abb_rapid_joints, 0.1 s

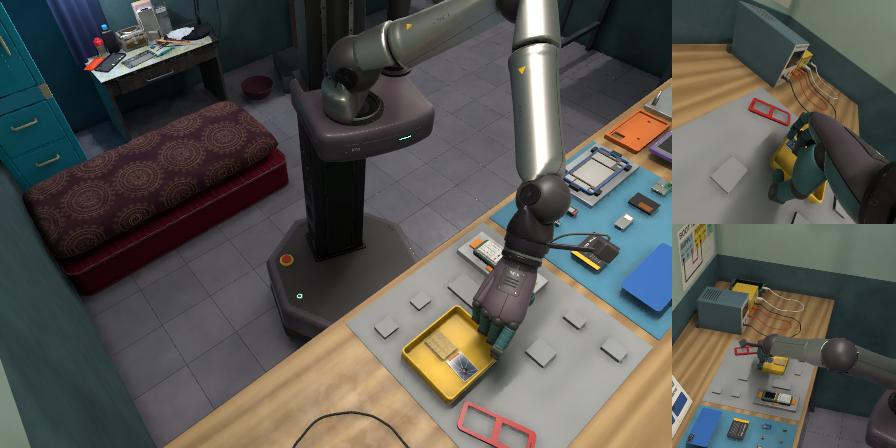R joints -51 58 -56 92 14 25 69, 648 39 854, 19 2 -98, 55 -83 9, 32, tips 16 14 108, 16 79 109, 7 44 74, -10 40 66, -21 39 60. Torso joints 618. Base. Camera 886 -327 1550, -62 21 -76, 34 94 -2
MoveAbsJ [-50.7,58.3,-56.0,91.8,14.5,24.9,68.7], vmax, fine, tool0;
g_MoveTo 32.1;
Set_thumb [16.0,14.2,108.4];
Set_index [15.9,79.1,108.7];
Set_middle [6.5,43.6,73.9];
Set_ring [-9.5,40.2,65.9];
Set_little [-21.3,39.1,59.5];
Set_torso [618.1];
Set_base [0.0,0.0,0.0];

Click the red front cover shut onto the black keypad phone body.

MoveAbsJ [-35.9,58.2,-47.9,79.8,11.8,28.8,56.1], vmax, fine, tool0;
Set_thumb [16.0,14.7,107.9];
Set_index [15.9,79.2,108.8];
Set_middle [6.5,43.6,73.3];
Set_little [-20.7,39.2,59.1];
Set_base [0.0,0.1,0.0];
